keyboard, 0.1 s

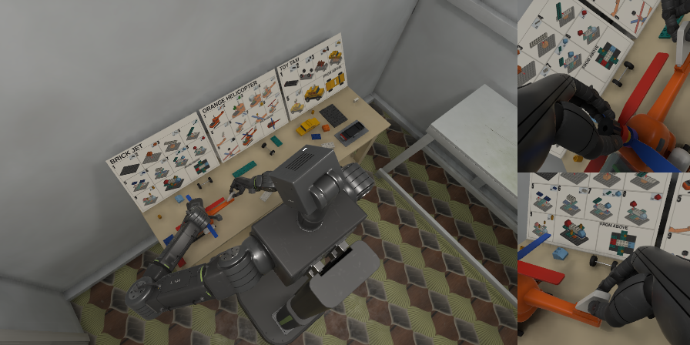R -80 1291 567, -51 77 -39, -61 0 79, 0, tips 14 29 104, 15 46 106, 6 38 52, -9 36 47, -18 35 43. L -206 1256 471, -4 100 0, 25 1 -97, 19, tips 13 -21 105, 20 -52 105, 6 -53 106, -8 -34 55, -18 -33 50. Base. Camera 1404, 2 89 46, 100 -2 0

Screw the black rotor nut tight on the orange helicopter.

L> f1 s1 e10 x17 ring 0 0 -1
